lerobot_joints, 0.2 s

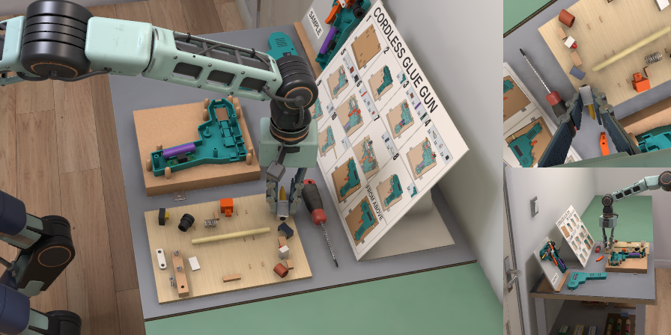R joints 40 55 38 68 -33 66 -77, 617 -210 858, 1 0 -100, -97 25 -1, 20. Torso joints 293. Base. Camera 338 -1027 1880, 17 66 -73, 97 -23 3
{"j1.pos": 39.7, "j2.pos": 55.3, "j3.pos": 37.9, "j4.pos": 68.5, "j5.pos": -33.5, "j6.pos": 66.4, "j7.pos": -76.7, "grip.pos": 14, "t1.pos": 293.3, "forward.pos": 0.0, "left.pos": 0.0, "turn_left.pos": 0.0}

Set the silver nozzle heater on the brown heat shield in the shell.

{"j1.pos": 39.8, "j2.pos": 54.4, "j3.pos": 38.2, "j4.pos": 67.9, "j5.pos": -32.9, "j6.pos": 67.8, "j7.pos": -77.1, "grip.pos": 10, "t1.pos": 293.3, "forward.pos": 0.1, "left.pos": 0.1, "turn_left.pos": 0.0}
